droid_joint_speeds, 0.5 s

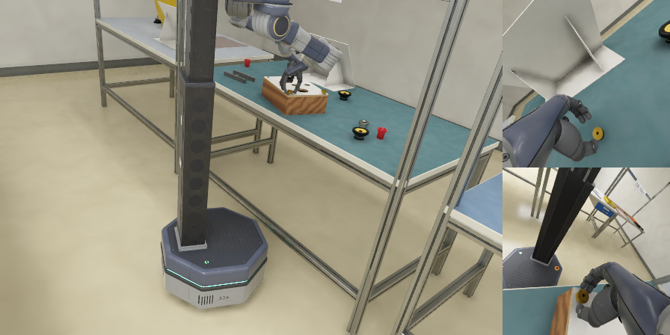R joints -20 67 -76 45 100 -92 -104, 350 157 937, 0 0 -100, -97 23 0, 28, tips 14 25 124, 24 68 126, 7 67 125, -10 40 66, -22 39 60. L joints 69 71 -103 47 79 -31 9, 543 596 876, 0 0 -100, -91 -42 0, 38, tips 15 -20 125, 24 -73 126, 6 -73 125, -10 -40 66, -21 -39 59. Torso joints 669. Base. Camera -399 -1528 1502, 30 83 -48, 95 -28 10

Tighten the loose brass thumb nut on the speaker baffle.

[-0.03, 0.01, 0.01, -0.05, 0.01, -0.03, -0.06, 0.71, 0.000, 0.000, 0.000, 0.000, 0.000, 0.000, 0.000, 0.000, 0.000, 0.000, 0.000, 0.000, 0.000, 0.000, 0.000, 0.00, 0.00, 0.00, -0.01, 0.00, 0.00, -0.01, 0.60, 0.000, 0.000, 0.000, 0.000, 0.000, 0.000, 0.000, 0.000, 0.000, 0.000, 0.000, 0.000, 0.000, 0.000, 0.000, 0.000, 0.000, 0.000, 0.000]
